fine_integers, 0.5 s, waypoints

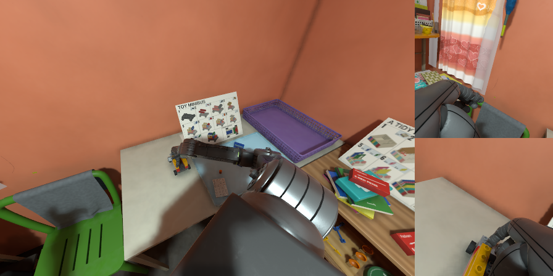R 520 -291 845, 13 22 -97, 93 -37 5, 41, tips 13 2 105, 12 74 105, 5 38 52, -8 36 47, -18 35 43. L 427 345 1199, 35 -72 -60, -90 -43 -1, 81, tips 13 10 103, 18 -89 104, 3 -89 105, -11 -90 102, -24 -88 86. Base. Head -50 44. Camera 105 -62 1427, 47 -55 -69, -76 -65 0
51955,-29066,84528,-24894,-17034,-3549,4081,1343,249,10450,1221,7361,10502,513,3819,5237,-815,3578,4729,-1822,3483,4304,42712,34466,119885,20694,-13103,10502,8060,1264,1029,10332,1775,-8899,10427,333,-8948,10526,-1056,-9013,10209,-2365,-8786,8575,0,0,0,-8681,7607

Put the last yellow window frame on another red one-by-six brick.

52038,-29191,83851,-24776,-17203,-3534,2569,1341,1546,10452,1312,6095,10447,516,3820,5230,-826,3506,4776,-1795,3485,4301,42714,34478,119879,20699,-13107,10496,8060,1264,1029,10332,1775,-8898,10428,333,-8947,10526,-1057,-9014,10208,-2365,-8785,8576,3,10,3,-8675,7607
